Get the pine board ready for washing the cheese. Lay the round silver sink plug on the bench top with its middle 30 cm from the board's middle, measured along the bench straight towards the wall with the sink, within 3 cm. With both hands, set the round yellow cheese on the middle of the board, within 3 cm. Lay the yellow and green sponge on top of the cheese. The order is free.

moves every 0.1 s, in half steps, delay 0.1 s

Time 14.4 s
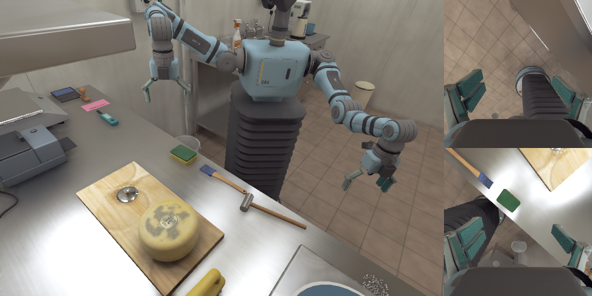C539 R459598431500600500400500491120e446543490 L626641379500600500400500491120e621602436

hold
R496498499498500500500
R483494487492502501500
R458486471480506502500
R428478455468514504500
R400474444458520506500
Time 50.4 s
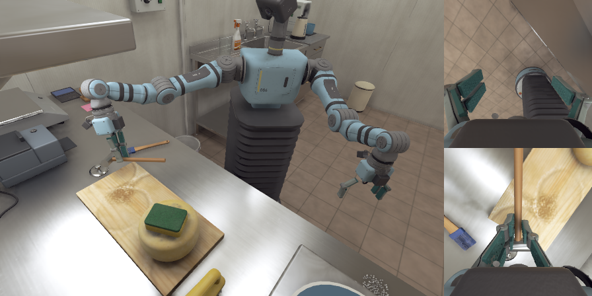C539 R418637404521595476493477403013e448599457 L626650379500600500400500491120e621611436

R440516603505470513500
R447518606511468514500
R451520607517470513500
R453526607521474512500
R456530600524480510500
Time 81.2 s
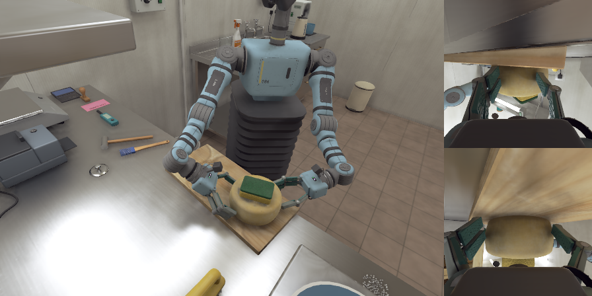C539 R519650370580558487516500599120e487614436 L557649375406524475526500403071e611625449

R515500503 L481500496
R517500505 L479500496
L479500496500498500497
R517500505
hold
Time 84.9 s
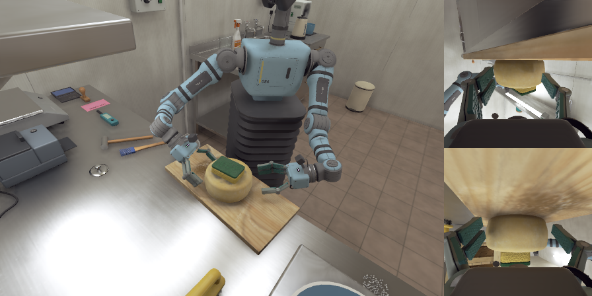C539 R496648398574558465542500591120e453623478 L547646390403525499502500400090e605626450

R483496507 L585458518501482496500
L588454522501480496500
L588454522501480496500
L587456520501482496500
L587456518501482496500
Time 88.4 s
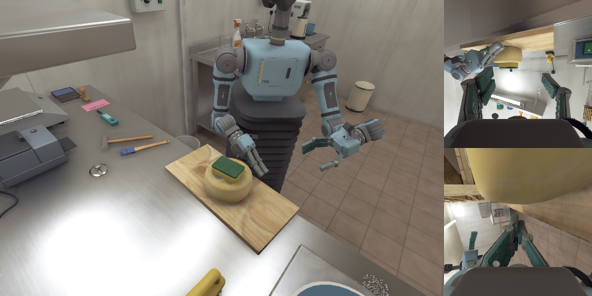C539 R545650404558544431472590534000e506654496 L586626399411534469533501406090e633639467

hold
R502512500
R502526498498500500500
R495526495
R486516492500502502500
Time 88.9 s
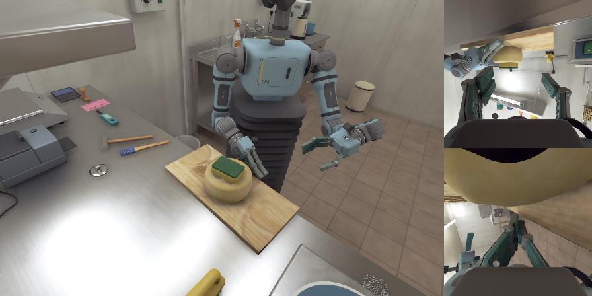C539 R545654404558543431472590533000e506654497 L586626398411534469533501406090e633639467

R476508492505502503500
R468508492507504505500
R458508492509504506500
R447508490510506508500
R439508489510508508500
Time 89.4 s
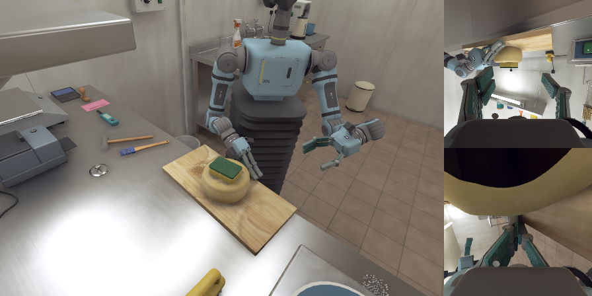C539 R541654403556546431470589536000e498653495 L587626399411534469533501406090e633639467

R437508490509508506500 L493500497
R437508492507508505500
R437508492505508503500
R437508492503508504500
R435508490503508504500
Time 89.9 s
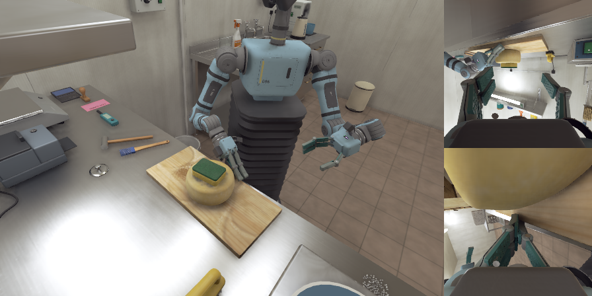C539 R525654401551551431469586541000e480648493 L587626399411534469533501406090e633639467

R437508490503508504500
R437508492503510504500
R437508492
R437508492502508502500
R439508491504508501500
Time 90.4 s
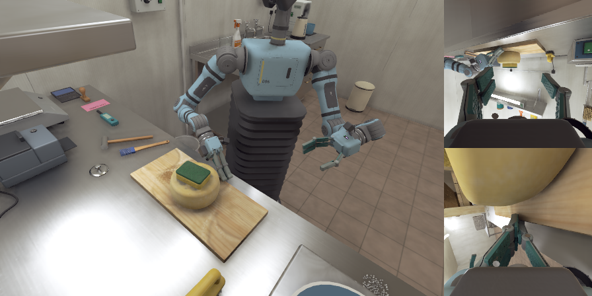C539 R511654399547551429471586542000e462637495 L587626399411534469533501406090e634639467

R443508490502508502500 L495500497
R451508491503508504500
R460508493503508504500
R473508495
hold
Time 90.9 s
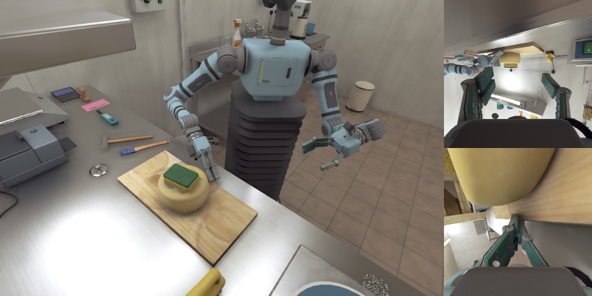C539 R500654398544552427473586544000e452627496 L586626399411534469533501406090e633639467

hold
hold
R503490507
R516472511502504500500
R539458489495514495500
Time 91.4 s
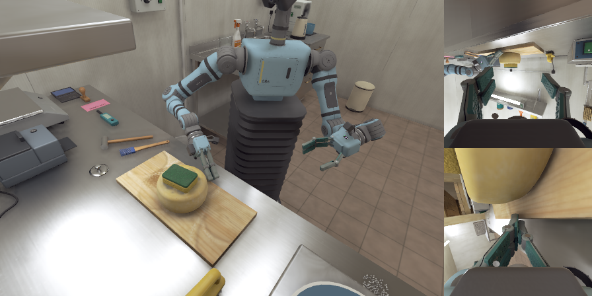C539 R500653399543552426473585545000e451625496 L586626399411534469533501406090e633639467

R555454457488526490500
R555456426485540487500
R545462404489548486500
R533474394499556486500
R526486391510560488500
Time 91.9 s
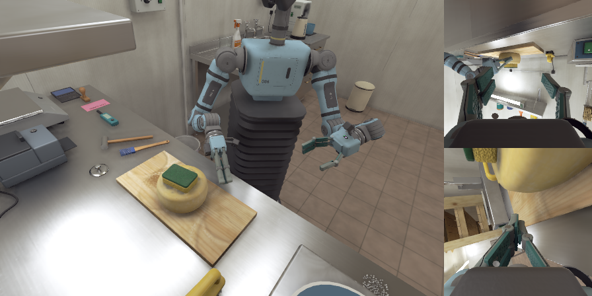C539 R511642385526543413492590542000e480647485 L586626399411534469533500406090e633639467

R527500393519564490500
R532512400524564496500
R538514409521562504500
R542508413519558513500
R539504427509548515500
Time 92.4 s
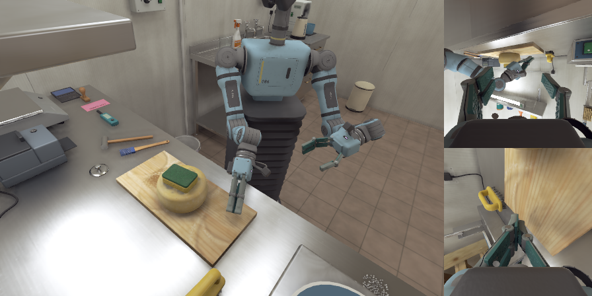C539 R519644354475557422526582551000e525639456 L586626398411534469533501406090e633639467

R534506443499536515500
R530510454492528512500
R517520472493516507500
R506532491
R500528498500500498500
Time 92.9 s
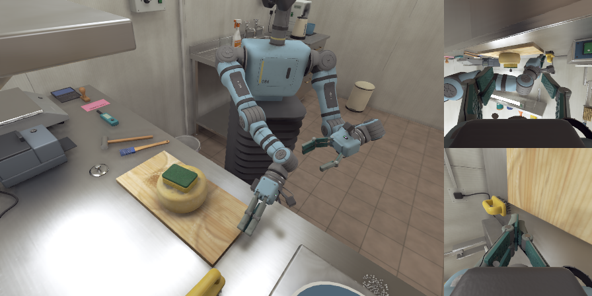C539 R526646342449553432531585543000e536615439 L586626398411534469533501406090e633639467

hold
hold
hold
R500514502
R500526502500498500500
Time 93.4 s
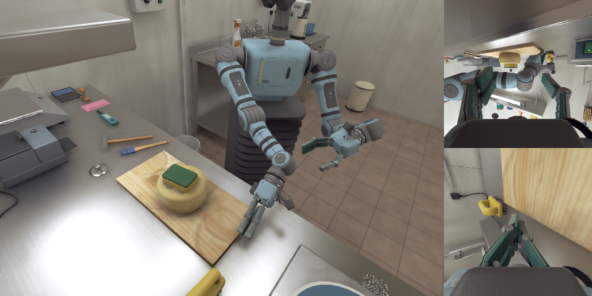C539 R526650342450553431532585542000e535614438 L586626398411534469533501406090e633639467

R496528503
R493522505502498500500
R487512509
R478512514502502500500
R468512516
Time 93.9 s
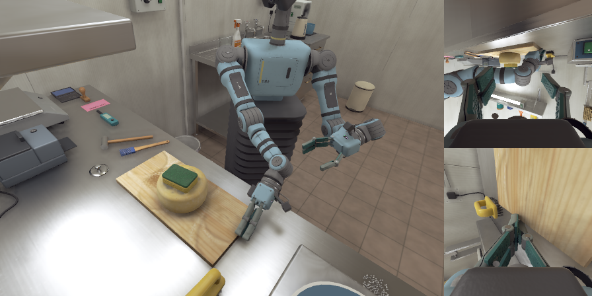C539 R525654343451552431530585543000e534617439 L586626399411534469533501406090e633639467

R463512517502504500500
R460512516502508500500
R462510513502512500500
R469510510504512499500
R477510506504510499500
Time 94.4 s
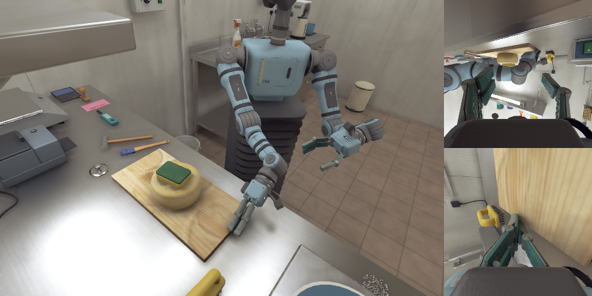C539 R520654346447552433532586541000e533623443 L587626399411534469533501406090e633639467

hold
R492508501502504500500
R502492500
R508476500
R510474500
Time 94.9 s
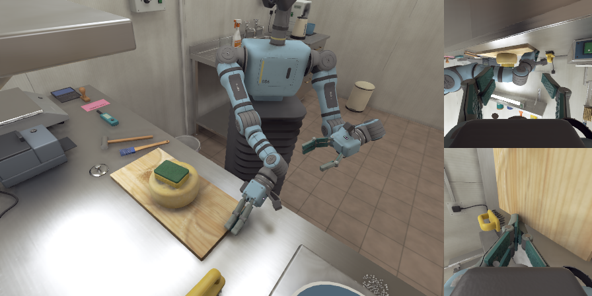C539 R518653347444552436534585540000e533621441 L586626398411534469533501406090e633639467

hold
R504496499
hold
hold
hold
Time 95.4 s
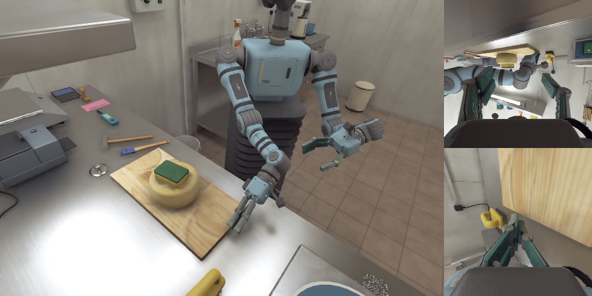C539 R519650347444553436534585540000e534620441 L586626399411534469533501406090e634639467

L498500500
R500492508
R505476517502500498500
R494470534505492495500
R469472551512480490500
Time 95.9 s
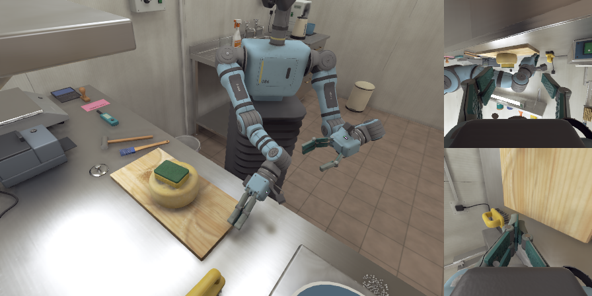C539 R520647349446554436535584541000e534622443 L586626398411534469533501406090e633639467

R452478566512466486500
R453486582501454484500
R459492595491450487500
R462496601484456493500
R463500603483460497500
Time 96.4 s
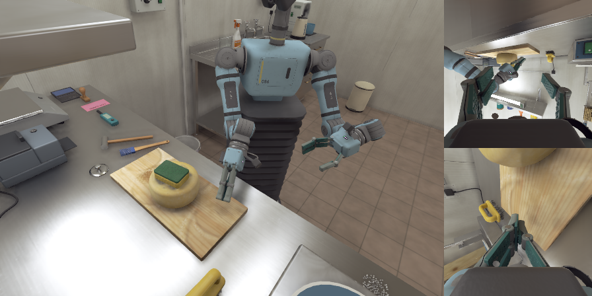C539 R509642370479559422527580553000e522642460 L586626398411534469533501406090e633639466

R464504599486462501500
R462508599494462503500
R458514600505460505500
R455516594516458509500
R452516578525462514500
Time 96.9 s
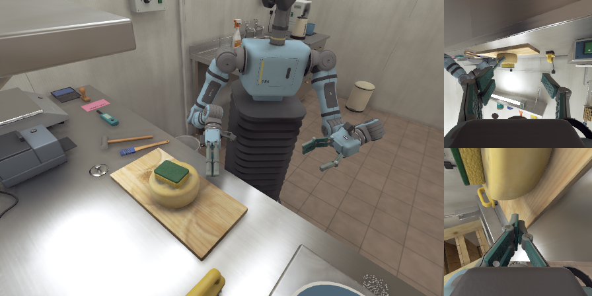C539 R499644396506554416506584554000e478647489 L586626398411534469533501406090e634639467

R452514558529468515500
R464520535525478514500
R478524514516490509500
R489516504
hold
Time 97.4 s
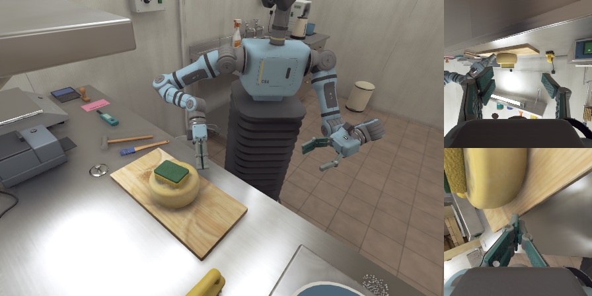C539 R490649407516569429486573567000e443612494 L586626398411534469533501406090e633639467

R498500500
R500500500
hold
R500502500
R500514500500498502500
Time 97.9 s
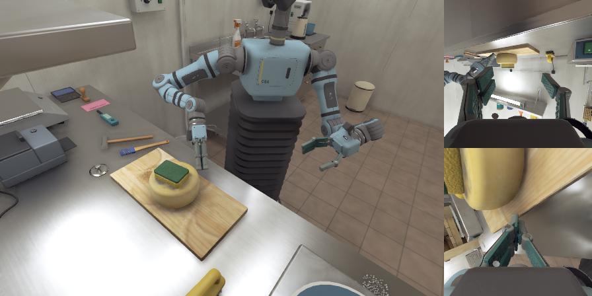C539 R490649407516569429486572568000e442611494 L586626398411534469533501406090e633639467

R500524498
R497524494
R490516490
R485510485500498500500
R477510476500498500500
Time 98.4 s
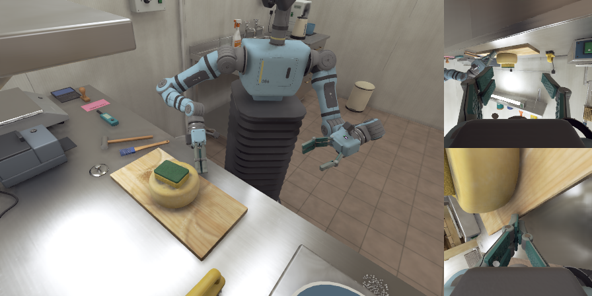C539 R489653406516569429484573567000e445617495 L586626399411534469533500406090e633639467

R472510469500498500500
R464510462498496500500
R462510458498496500500
R459510457498496498500
R457510457496498499500
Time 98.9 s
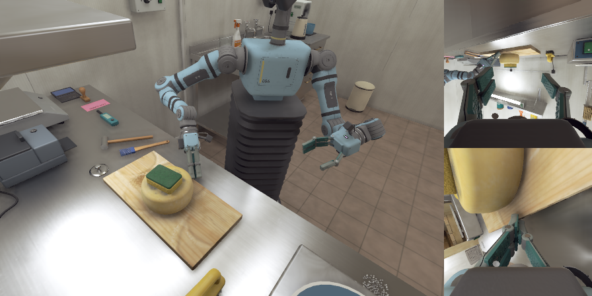C539 R484653399520567429482574564000e444614493 L587626399411534469533500406090e633639467

R457510457496498501500
R459510457498496500500
R461510456498496500500
R461510456496498501500
R462510458496498499500
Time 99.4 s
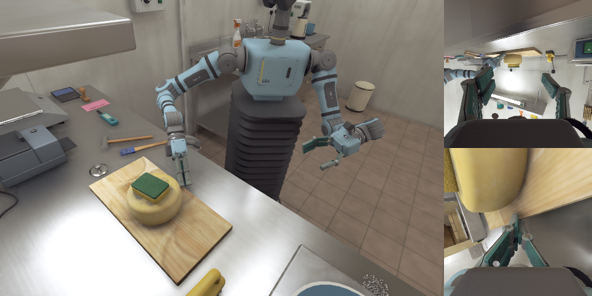C539 R475653389525563427479577560000e445616489 L587626399411534469533500406090e633639467

R465510464498498500500
R470512471498498500500
R480512481
R488510490
R498496500
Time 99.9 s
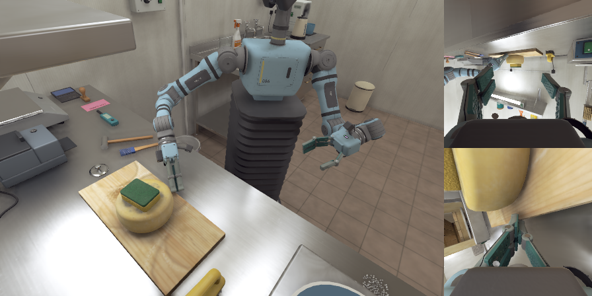C539 R470653383528561426478579557000e448619485 L587626399411534469533500406090e633639467

R503476507
R511450516
R519438525
R518456519
R512482508
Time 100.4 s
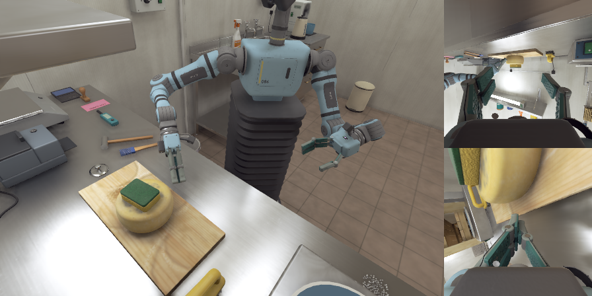C539 R472643387526562426479579558000e442608487 L586626398411534469533501406090e633639466

hold
hold
R498500500
hold
R499492506504498501540
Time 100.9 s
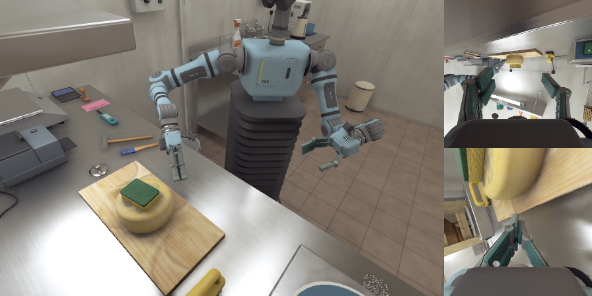C539 R473643387527562426479579558000e441605487 L586626398411534469533501406090e633639467

R499480515511496506540
R481482528525494512540
R454496547542492516540
R428504561552490517500
R409502566554492514500
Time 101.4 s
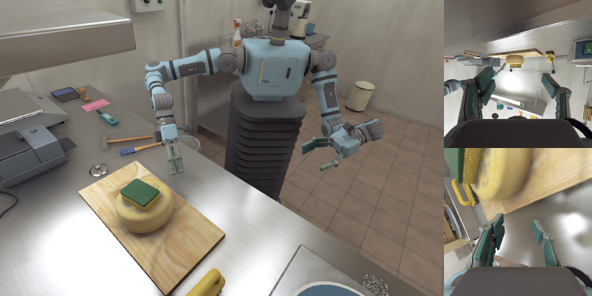C539 R467640394524579443469562572055e438594486 L586626398411534469533501406090e633639467

R400500564548496507500
R398498562542500504500
R402500565537500503500
R403500569533500504500
R406502571532502506500
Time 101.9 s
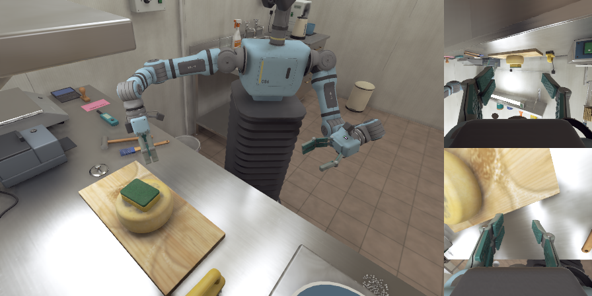C539 R441640410522595477464530589055e438591483 L586626398411534469533501406090e633639467

R406502575530502509500
R409502576528500507500
R409502578524500510500
R411504580520502510500
R411508578516502511500
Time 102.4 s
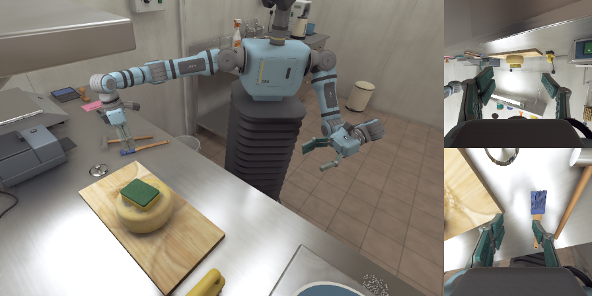C539 R418640428518598496464510593055e438591481 L586626398411534469533501406090e634639467

R414512573512502510500
R420520570508504509500
R434522559504504509500
R450520546504502509500
R469512528
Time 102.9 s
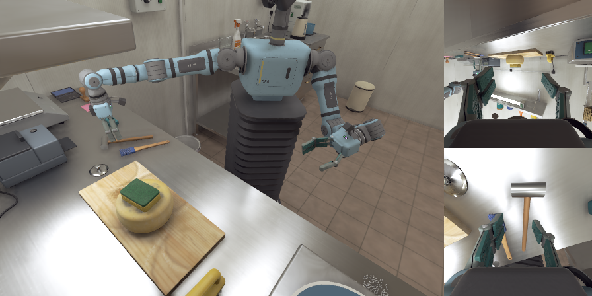C539 R396644447512599503467502594055e438589481 L586626398411534469533501406090e633639467

R486506513
hold
hold
R500500500500500502500
hold
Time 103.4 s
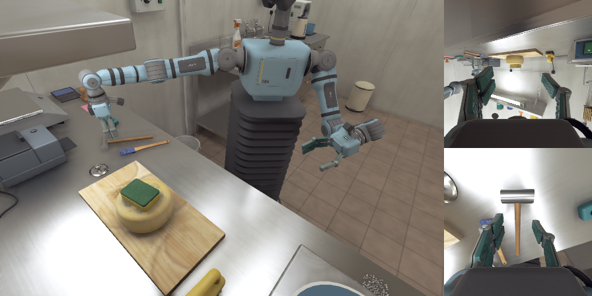C539 R393646450510599504467500594055e438590480 L586626398411534469533501406090e633639467

hold
R500500500
hold
R500510500
R498530498
R497544496
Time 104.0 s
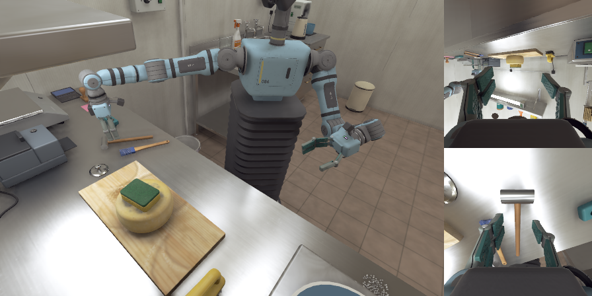C539 R393646450510599504467500594055e438590480 L586626398411534469533501406090e633639467

R497546494498500500500
R499536496
R500518498500498500500
hold
hold
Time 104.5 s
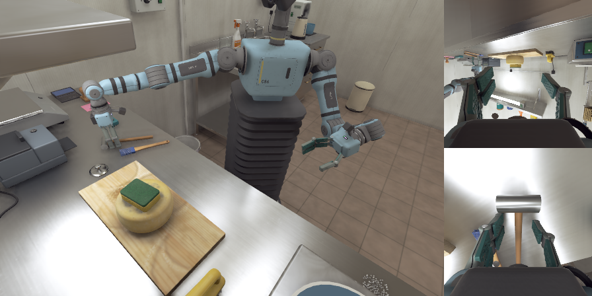C539 R393656449510599503466501594055e440594476 L586626398411534469533501406090e633639467

hold
R500500500500500500460
R500500500500500500460
R500498500500500500460
R500498500500500500460
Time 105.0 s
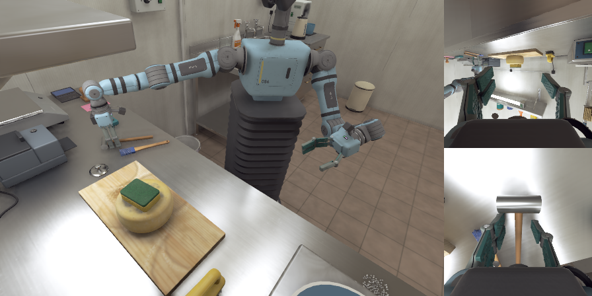C539 R393656449510599503466501594044e440594475 L586626398411534469533501406090e633639467

R500500500500500500473
hold
hold
hold
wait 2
R503478493
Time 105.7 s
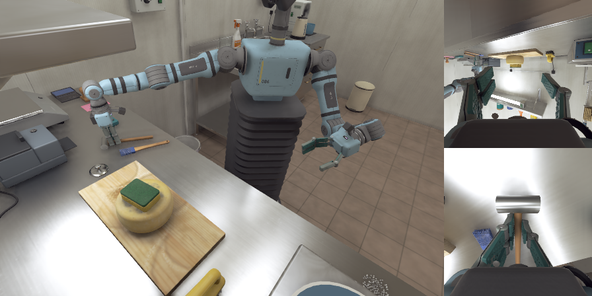C539 R393656449510599503466501594013e440594475 L586626398411534469533501406090e633639467

R507456482498502500500
R519446452494510499500
R534446422489516498500
R544450402489520498500
R552456397491522496500
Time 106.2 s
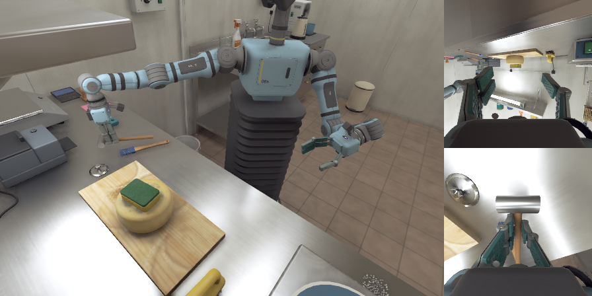C539 R397645437510599498474505596013e441592473 L586626399411534469533500406090e633639467

R558460397493524495500
R562460399495522495500
R565458404497520496500
R568458410499520496500
R573458413500518498500
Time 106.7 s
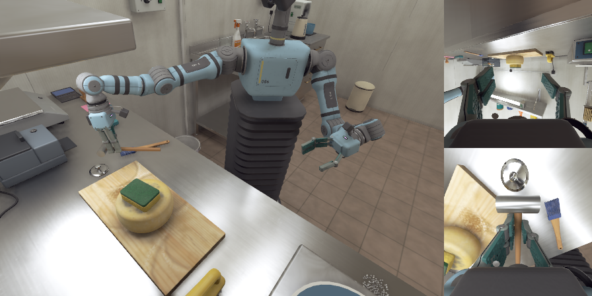C539 R411635413512599493492508599013e449589456 L586626398411534469533501406090e633639467

R578458416500516500500
R581458422502516502500
R585460425502516502500
R589464430503514504500
R593468433503514504500
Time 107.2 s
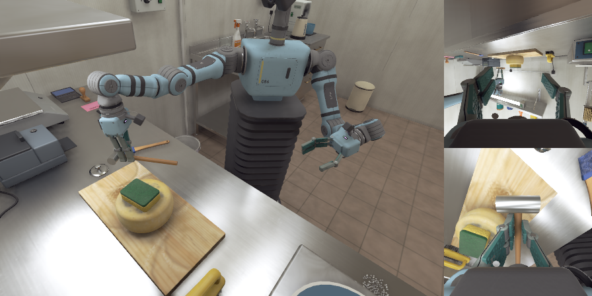C539 R434624389509599493510506599013e462582441 L586626398411534469533501406090e633639467

R598472439501514506500
R605476441501514508500
R608486447501512506500
R611494452503510506500
R610504459501510506500
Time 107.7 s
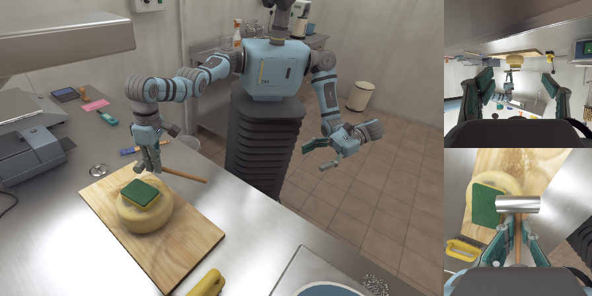C539 R461619373502600495522504597013e480578430 L586626398411534469533501406090e633639467

R613512462499510506500
R610520471499508504500
R612528477500508502500
R611536483500508498500
R610540487498508498500
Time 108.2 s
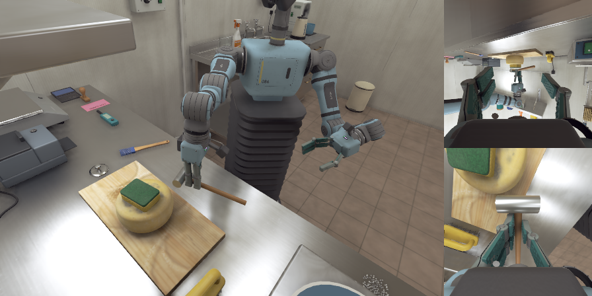C539 R488623365496600496530505595013e499580425 L586626398411534469533501406090e633639467

R609546496499506496500
R608552502499506494500
R605554506499506492500
R604558513500506490500
R601560517502506487500
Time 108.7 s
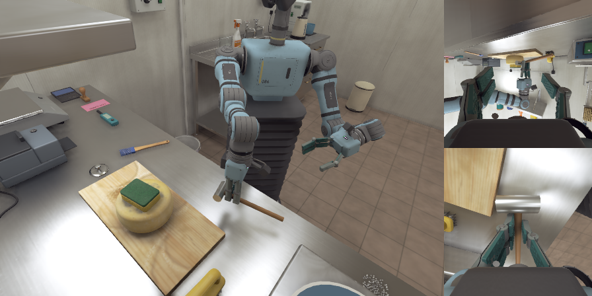C539 R520638364499600495537505593013e514590425 L586626398411534469533501406090e633639467

R594560523501508485500
R575554522499506486500
R556550518500504488500
R529542511
R509534504
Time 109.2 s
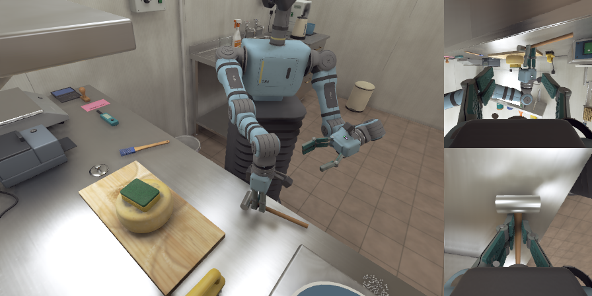C539 R541653368509600496543500590013e524602429 L586626398411534469533501406090e633639467

R498516500
hold
R498504500
hold
R500498500
hold
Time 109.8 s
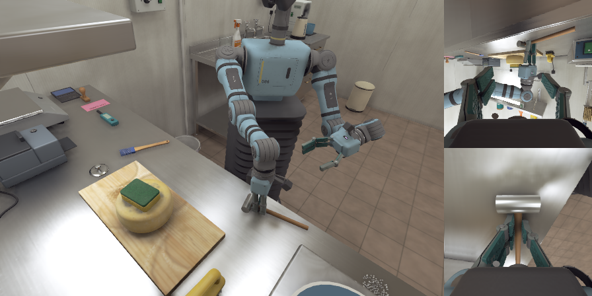C539 R541656369509599496543500590013e524604430 L586626399411534469533501406090e633639467

hold
hold
R498500500500500500529
hold
hold
R500500500
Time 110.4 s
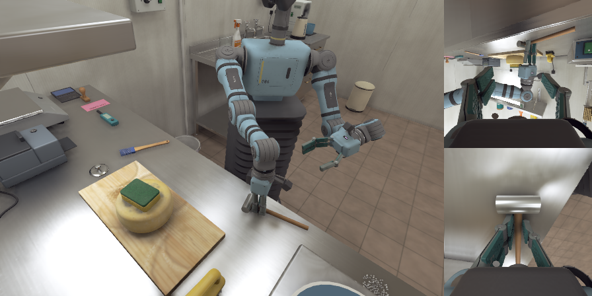C539 R541656369509600496543500590017e524604430 L586626398411534469533501406090e633639467

hold
hold
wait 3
R500492500
R498482500
R498468500
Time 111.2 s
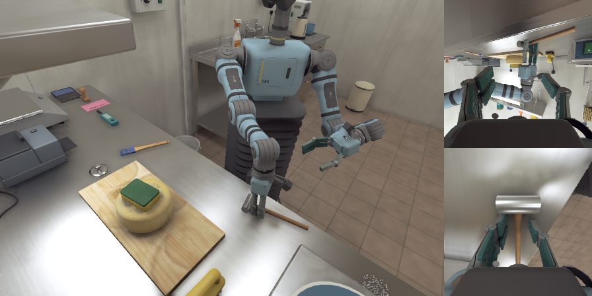C539 R541655368509600496543500591042e524604430 L586626398411534469533501406090e633639467

R500458502
R500466502
hold
R500498500
hold
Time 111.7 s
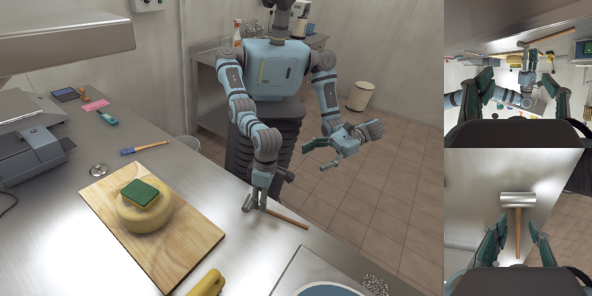C539 R541648369509599496543500590042e524602429 L586626399411534469533501406090e633639467

hold
hold
R500494500e500496500 L500494500e500494500
R500480500e500482500 L500480500e500480500
R500464500e500466500 L500464500e500464500
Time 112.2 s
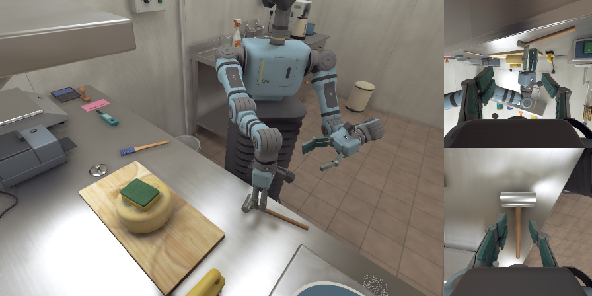C539 R541647368509599496543500591042e524601429 L586625398411534469533501406090e633639466

R500452502e500456500 L500452502e502456498
R500448502e500456500 L500448502e502454498
R500450500e500456500 L500452502e500456498
R500458500e500458500 L500458500e500458500
R498462500e500460500 L500462500e498460502
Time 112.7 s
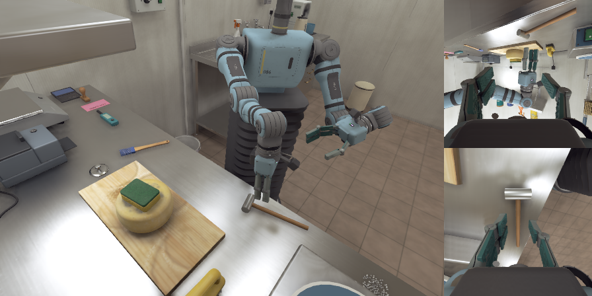C539 R541634368509599496543500591042e524590429 L586613399411534469533501406090e634628466

R498460500e500460500 L500460500e498458500
R500462500e500460500 L498460500e498460502
R500460500e500460500 L498460500e498458502
R500464502e500462502 L500464502e499460504
R500472502e500466502 L500472502e499464506
